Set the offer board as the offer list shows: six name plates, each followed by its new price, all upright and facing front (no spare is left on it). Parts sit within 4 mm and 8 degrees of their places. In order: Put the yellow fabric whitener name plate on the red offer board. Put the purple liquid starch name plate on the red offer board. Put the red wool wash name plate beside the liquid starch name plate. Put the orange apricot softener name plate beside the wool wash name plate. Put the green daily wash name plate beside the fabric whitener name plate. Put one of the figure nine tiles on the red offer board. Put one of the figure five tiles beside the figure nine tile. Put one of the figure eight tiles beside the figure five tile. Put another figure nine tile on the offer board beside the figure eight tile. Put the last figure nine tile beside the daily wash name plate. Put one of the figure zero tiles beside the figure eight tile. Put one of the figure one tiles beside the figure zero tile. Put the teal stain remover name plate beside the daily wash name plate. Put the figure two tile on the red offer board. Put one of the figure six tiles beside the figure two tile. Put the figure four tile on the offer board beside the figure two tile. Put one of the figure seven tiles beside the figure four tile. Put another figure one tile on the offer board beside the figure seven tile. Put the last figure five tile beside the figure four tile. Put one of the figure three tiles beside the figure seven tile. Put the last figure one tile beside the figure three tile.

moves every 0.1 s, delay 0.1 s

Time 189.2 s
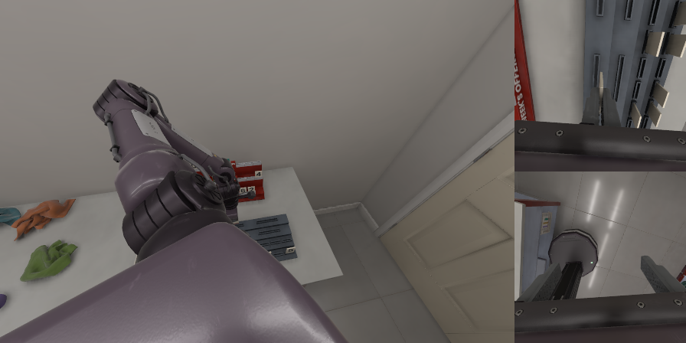C547 R615603209500600500554500416110e582513145 L474675345501600500516500401003e428545339 E557546

L511482547500501500500
L512482547
L512482547
L511482547
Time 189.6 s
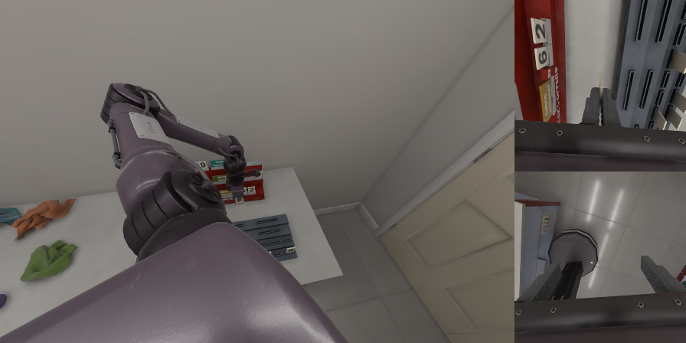C547 R615602209500600500554500416110e582513145 L479668364501600500515500401003e430548341 E557546

L511482547
L511482547501501501500
L511482547
L511484544e528521513
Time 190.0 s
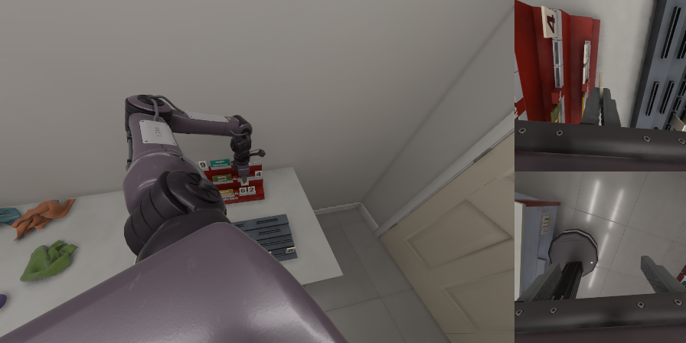C547 R615602209500600500554500416110e582513144 L484660385501600500515499401003e435556344 E557546

L510488539
L508496530
L503508516
L501512507
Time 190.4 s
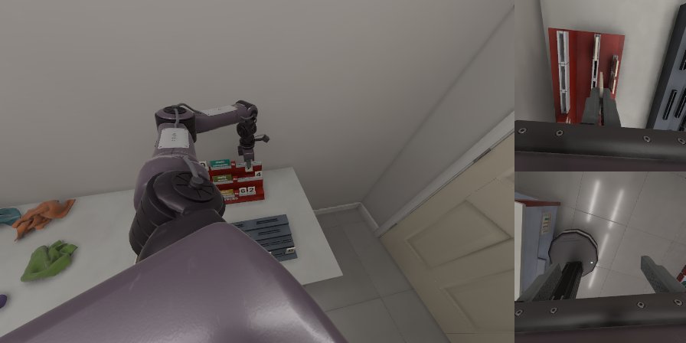C547 R615603209500600500554500416110e582513144 L489655405500600499514499401003e447564349 E557546

L499510501
L499505499
L499501498
hold
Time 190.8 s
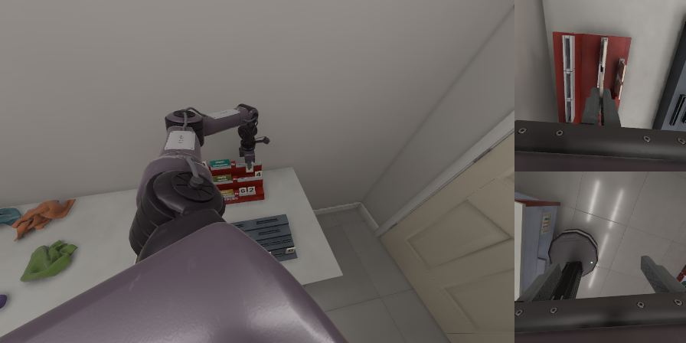C547 R615603209500600500554500416110e582513144 L490660408500600500514500401003e450567350 E557546

hold
hold
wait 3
L500498497
hold
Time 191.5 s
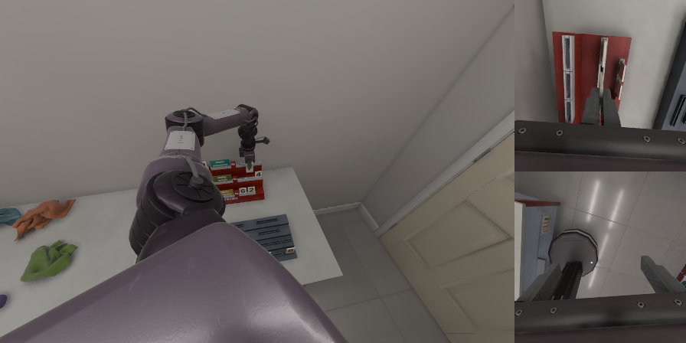C547 R615603209500600500554500416110e582513144 L490660408500600500514500401003e450567350 E557546

hold
hold
L499510498
L499519498
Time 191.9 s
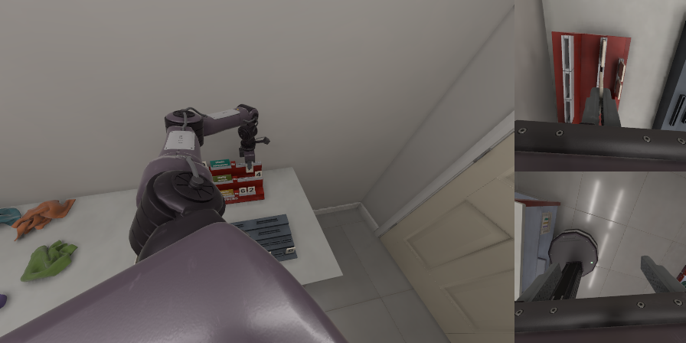C547 R615603209500600500554500416110e582513144 L490660408500600500515500401003e450567350 E557546

L500519498
L500514498
L499510498
L500509499
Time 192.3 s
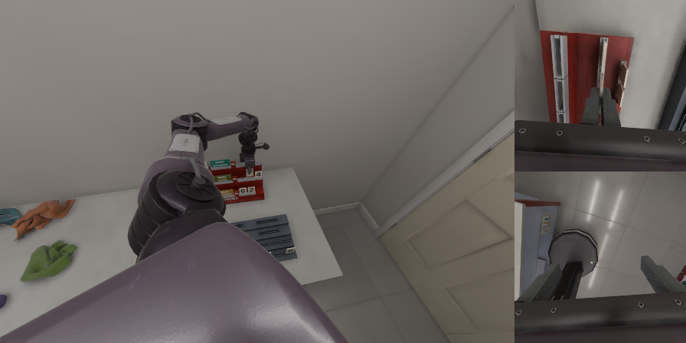C547 R615603209500600500554500416110e582513144 L489669407500600500515500401003e453570350 E557546

L500509498
L499509498
L499508499
L500506499
